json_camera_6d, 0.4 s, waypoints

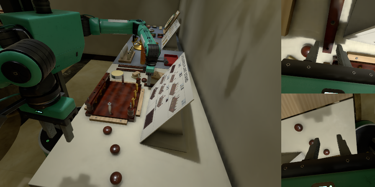R -216 111 383, -5 81 58, -98 -17 14, 43. L 56 -80 937, -6 81 58, -13 57 -81, 43. Base. Camera 514, 5 -81 -58
{"right": {"position": [-0.216, 0.111, 0.383], "rotation": [-0.214, 0.562, -0.799, -0.976, -0.165, 0.145], "gripper": 0.043}, "left": {"position": [0.056, -0.080, 0.937], "rotation": [0.990, 0.123, -0.071, -0.129, 0.574, -0.809], "gripper": 0.043}, "base": [0.000, 0.000, 0.000]}

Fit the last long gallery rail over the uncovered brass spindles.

{"right": {"position": [-0.216, 0.111, 0.383], "rotation": [-0.214, 0.563, -0.799, -0.976, -0.165, 0.145], "gripper": 0.043}, "left": {"position": [0.054, -0.062, 0.950], "rotation": [0.990, 0.124, -0.072, -0.130, 0.574, -0.809], "gripper": 0.043}, "base": [0.000, 0.000, 0.000]}
